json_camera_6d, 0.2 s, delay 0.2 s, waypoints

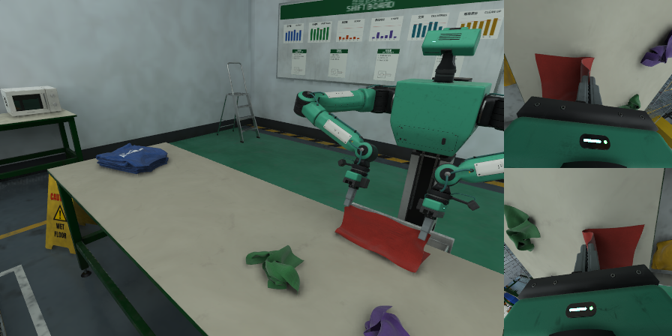R 373 137 1122, -30 95 10, 68 14 72, 2. L 554 220 934, -30 95 10, -68 -14 -72, 2. Base. Camera 1459, 0 -93 -37
{"right": {"position": [0.373, 0.137, 1.122], "rotation": [-0.665, -0.285, 0.690, 0.682, 0.144, 0.717], "gripper": 0.002}, "left": {"position": [0.554, 0.220, 0.934], "rotation": [0.670, 0.286, -0.685, -0.677, -0.143, -0.722], "gripper": 0.002}, "base": [0.000, 0.000, 0.000]}

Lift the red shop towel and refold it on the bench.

{"right": {"position": [0.393, 0.148, 1.148], "rotation": [-0.655, -0.291, 0.698, 0.664, 0.218, 0.715], "gripper": 0.005}, "left": {"position": [0.574, 0.231, 0.960], "rotation": [0.663, 0.286, -0.692, -0.657, -0.219, -0.721], "gripper": 0.000}, "base": [0.000, 0.000, 0.000]}
